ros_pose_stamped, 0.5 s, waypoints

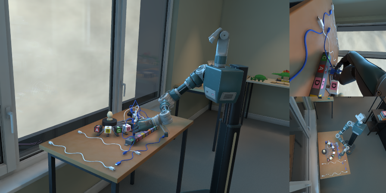R 584 -20 66, 45 -63 -63, 88 45 16, 1, tips 12 34 123, 17 55 124, 7 45 63, -10 43 56, -22 42 51. Base. Camera 959 1428 714, -27 -93 -26, -96 26 7
pose: {position: {x: 0.5839, y: -0.0204, z: 0.0663}, orientation: {x: 0.498, y: 0.754, z: -0.156, w: 0.399}}
gripper: {position: 0.0006}
thumb: {thumb_x: 0.0124, thumb_y: 0.0343, thumb_z: 0.1230}
index: {index_x: 0.0170, index_y: 0.0551, index_z: 0.1243}
middle: {middle_x: 0.0066, middle_y: 0.0448, middle_z: 0.0629}
ring: {ring_x: -0.0104, ring_y: 0.0427, ring_z: 0.0557}
little: {little_x: -0.0217, little_y: 0.0419, little_z: 0.0505}
base: {forward: 0.0000, left: 0.0000, turn_left: 0.000}

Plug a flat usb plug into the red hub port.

pose: {position: {x: 0.5838, y: -0.0224, z: 0.0666}, orientation: {x: 0.446, y: 0.787, z: -0.144, w: 0.401}}
gripper: {position: 0.0000}
thumb: {thumb_x: 0.0126, thumb_y: 0.0414, thumb_z: 0.1210}
index: {index_x: 0.0182, index_y: 0.0457, index_z: 0.1207}
middle: {middle_x: 0.0066, middle_y: 0.0448, middle_z: 0.0630}
ring: {ring_x: -0.0107, ring_y: 0.0428, ring_z: 0.0554}
little: {little_x: -0.0210, little_y: 0.0414, little_z: 0.0510}
base: {forward: -0.0004, left: 0.0002, turn_left: 0.000}
